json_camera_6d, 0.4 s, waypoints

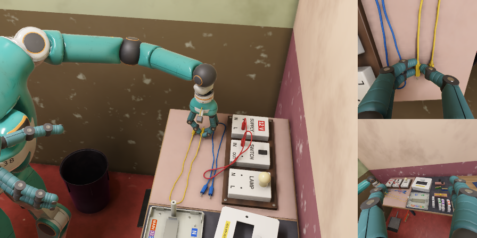R -224 79 719, 93 15 34, 9 79 -60, 126, tips 0 -75 146, 12 74 147, -12 74 147. L 81 41 1389, 1 74 67, -96 -17 20, 5, tips 0 13 145, 12 -8 146, -12 -11 146. Base. Camera 998, 0 -73 -68
{"right": {"position": [-0.224, 0.079, 0.719], "rotation": [0.362, -0.588, -0.723, 0.095, 0.795, -0.599], "gripper": 0.126, "thumb": [0.000, -0.075, 0.146], "index": [0.012, 0.074, 0.147], "middle": [-0.012, 0.074, 0.147]}, "left": {"position": [0.081, 0.041, 1.389], "rotation": [-0.264, 0.651, -0.712, -0.965, -0.171, 0.201], "gripper": 0.005, "thumb": [0.000, 0.013, 0.145], "index": [0.012, -0.008, 0.146], "middle": [-0.012, -0.011, 0.146]}, "base": [0.000, 0.000, 0.000]}

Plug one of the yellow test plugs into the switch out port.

{"right": {"position": [-0.225, 0.079, 0.720], "rotation": [0.362, -0.589, -0.723, 0.095, 0.795, -0.600], "gripper": 0.126, "thumb": [0.000, -0.075, 0.146], "index": [0.012, 0.074, 0.147], "middle": [-0.012, 0.074, 0.147]}, "left": {"position": [0.086, 0.026, 1.361], "rotation": [-0.177, 0.555, -0.813, -0.980, -0.019, 0.200], "gripper": 0.000, "thumb": [0.000, -0.001, 0.139], "index": [0.012, 0.001, 0.142], "middle": [-0.012, -0.002, 0.142]}, "base": [0.000, 0.000, 0.000]}
